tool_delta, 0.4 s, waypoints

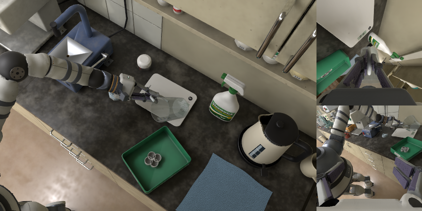R -206 823 -41, -24 50 83, 95 29 11, 120. L 4 998 481, 90 42 -9, 39 -73 56, 9. Camera 1134, 2 91 41, 100 -2 0

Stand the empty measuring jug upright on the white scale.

R500500500 L542512487523525457491
